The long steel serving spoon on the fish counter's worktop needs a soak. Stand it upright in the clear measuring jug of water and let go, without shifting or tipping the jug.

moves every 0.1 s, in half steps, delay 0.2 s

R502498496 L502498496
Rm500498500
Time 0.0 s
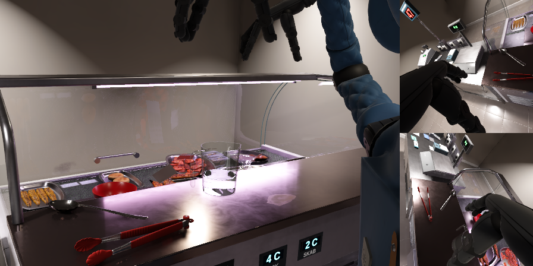C513 R543502471500600500402500519096t517487622i529606624m506607625r482607621e601515497 L512494387500600500598500481096t517513622i529394623m506393625r482393621e531473308

Rm500481499r501490501
Rm500456486r504458495
R504496497i500499500m500444464r505437468
Rm500457457r504448448
Rm500481468r501475453
Rm500495486
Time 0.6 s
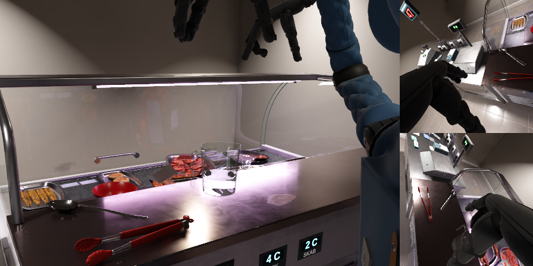C513 R543502471500600500402500519076t517487622i529605624m506554601r487552604e601515497 L512494387500600500598500481096t517513622i529394623m506393625r482393621e531473308

Rm500499494r500500492
Ri500499501m500500495
R488502497502498501500t500506502i499489502
R468512498504494502500t500511502i498483500m500500498
R445522498505488503500t500512502i499486499e473512505
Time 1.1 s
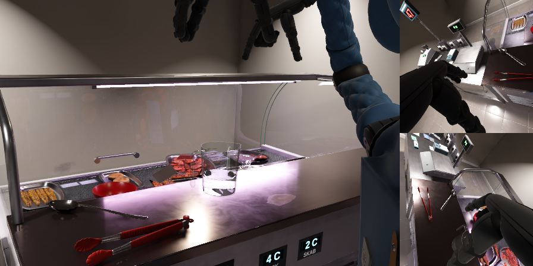C513 R542502471500600500402500519071t517487622i529604624m506544576r487540567e601515497 L512494387500600500598500481096t517513622i529394623m506393625r482393621e531473308

R428530498507484504500t500511500i499490493e466516506
R419540498509480504500t500510494i499490486
R416546499511476505500t500509491i499490486
R414550498512472508500t500511485i499490491
R414552498512468508500t500511488i499491497
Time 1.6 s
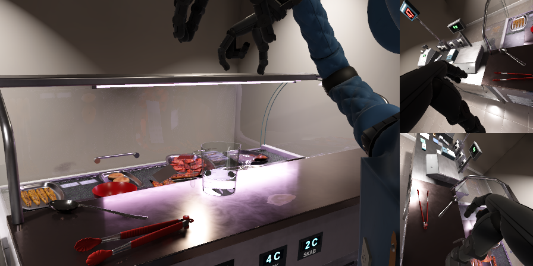C513 R524511471497600506400497504040t517505622i527580615m506544575r487540567e595518498 L512494387500600500598500481096t517513622i529394623m506393625r482393621e531473308

R416554499513468506500t500511492i500496499
R419556498513468509500t500505499
R423556498513466509500t500505499i499492498m500500499r500500498e480506499
R428556498513466509500t500501499i500498500m500500501r500500499e479504498
R429556499513468509500t500503499m500500501e470512498
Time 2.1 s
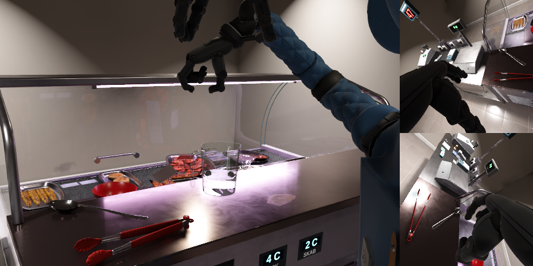C513 R500526472488598516404493474022t517519608i526572609m506544575r487540567e588521498 L512494387500600500598500481096t517513622i529394623m506393625r482393621e532473308

R432558498514468507500t501507498i500496498m500500499r500500499e468512498
R434560499513468509500t500501500i500501500m500500499r500500501
R436560500513468509500t500502499i500497499r500501500
R438562499514468507500t499498501i500504502m500500501r500500501
R438564499514468507500
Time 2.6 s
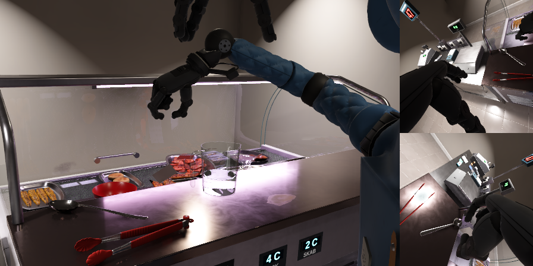C513 R480543473476594523417492445014t518525607i526567608m506544574r487540566e580524498 L512494387500600500598500481096t517513622i529394623m506393625r482393621e532473308

R440568500513468509500
R441570498513468509500t500499500i500501500
R443574499513468509500
R445580500514468507500e449530482
R449586500513470506500e446530478
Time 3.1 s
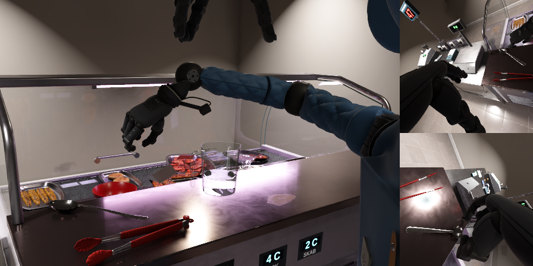C513 R462563473463589525438496422017t517523608i526570609m506544575r487540566e568529495 L512494387500600500598500481096t517513622i529394623m506393625r482393621e532473308

R453590500513472506500
R462586499510476507500
R474580498509482504500
R486564497505488503500
R495550497504492502500
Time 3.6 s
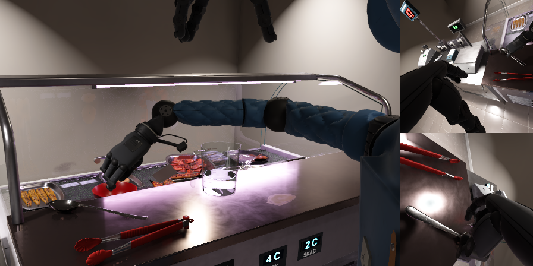C513 R448587474452585523460502408017t517523607i526570609m506544575r487540566e555539490 L512494387500600500598500481096t517513622i529394623m506393625r482393621e532472308

R501530498504494502500
R501510498
R502498496
hold
hold
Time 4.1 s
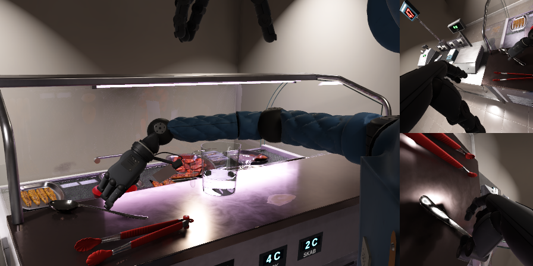C513 R447597474450583522466504406017t517523607i526570609m506544575r487540566e552546488 L512494387500600500598500481096t517513622i529394623m506393625r482393621e532472308

hold
hold
R504492495
hold
hold
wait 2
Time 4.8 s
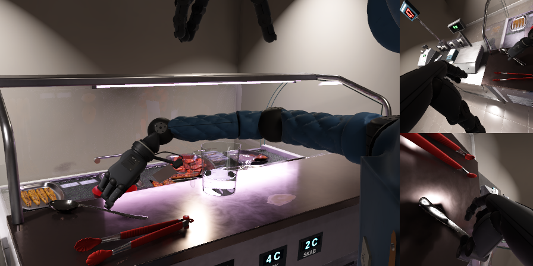C513 R447597474450583523465505406017t517523607i526570609m506544575r487540566e552546488 L512494387500600500598500481096t517513622i529394623m506393625r482393621e532472308

R503502499
R503506499
R503506499
R503506499
R503508499
R504508497
R504506497
